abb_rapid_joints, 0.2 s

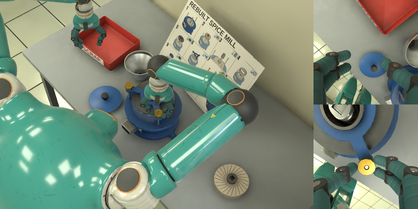R joints 112 48 -94 116 103 -71 147, 366 -54 172, 0 0 -100, 50 -87 0, 25, tips 0 -22 145, 12 21 147, -12 20 147. L joints 115 82 -108 106 -72 74 -8, 441 318 203, 0 1 -100, 66 -76 -1, 48, tips 0 33 146, 12 -32 146, -12 -32 146. Torso joints 479. Base. Camera -293 -529 1382, 46 34 -82, 60 -80 1
T_ROB_R: MoveAbsJ [111.9,47.9,-93.7,115.7,102.8,-70.9,146.8], vmax, fine, tool0;
T_ROB_R: g_MoveTo 25.2;
T_ROB_R: Set_thumb [0.0,-22.0,145.1];
T_ROB_R: Set_index [11.5,20.6,146.5];
T_ROB_R: Set_middle [-11.5,20.0,147.0];
T_ROB_L: MoveAbsJ [114.6,81.6,-107.9,106.4,-72.0,73.7,-8.0], vmax, fine, tool0;
T_ROB_L: g_MoveTo 48.2;
T_ROB_L: Set_thumb [0.0,33.4,145.5];
T_ROB_L: Set_index [11.5,-31.9,146.5];
T_ROB_L: Set_middle [-11.5,-31.9,146.2];
Set_torso [479.4];
Set_base [0.0,0.0,0.0];

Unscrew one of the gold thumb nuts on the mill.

T_ROB_R: MoveAbsJ [111.7,47.9,-93.4,115.7,102.7,-71.1,144.4], vmax, fine, tool0;
T_ROB_R: g_MoveTo 9.2;
T_ROB_R: Set_thumb [0.0,-18.9,145.1];
T_ROB_R: Set_index [11.5,17.6,146.5];
T_ROB_R: Set_middle [-11.5,18.0,146.0];
T_ROB_L: g_MoveTo 48.8;
T_ROB_L: Set_thumb [0.0,33.9,145.6];
T_ROB_L: Set_index [11.5,-32.3,146.6];
T_ROB_L: Set_middle [-11.5,-32.3,146.2];
Set_base [-0.1,0.1,0.0];
